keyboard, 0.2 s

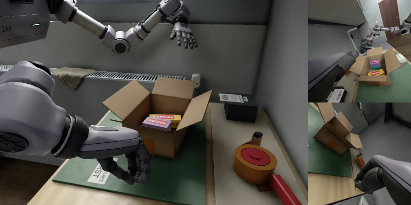R -43 301 301, 36 93 -8, 71 -22 67, 0, tips 14 41 124, 21 51 126, 5 50 125, -11 51 122, -29 52 109. L 88 200 900, -20 93 -31, -18 27 94, 29, tips 55 -104 75, 30 -143 97, 5 -153 103, -20 -144 98, -44 -122 85. Base. Camera 1182, 0 44 90, 100 0 0

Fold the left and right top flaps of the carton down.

R> a2 f3 w26 i6 q1 l3 L> a2 f17 w6 q1 l1 thumb 6 1 -1 little 0 -1 -1
